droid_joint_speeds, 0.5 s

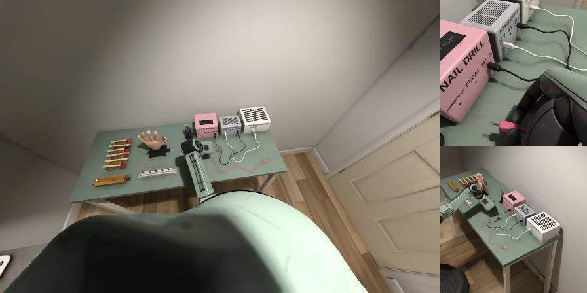R joints -47 9 100 -23 -86 108, 518 366 46, 21 55 -81, 62 -72 -32, 0, tips 22 41 128, 24 67 131, 8 54 76, -14 52 67. Torso joints 646. Base. Head 25 56. Camera 94 31 834, 51 24 -83, 43 -90 0

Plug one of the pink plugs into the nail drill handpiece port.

[0.02, 0.18, -0.30, -0.03, 0.02, 0.20, 1.00, 0.003, 0.003, -0.001, 0.000, 0.000, 0.000, 0.000, 0.000, 0.000, 0.000, 0.000, 0.000, 0.000, 0.000, 0.000, 0.000, 0.00, 0.00]
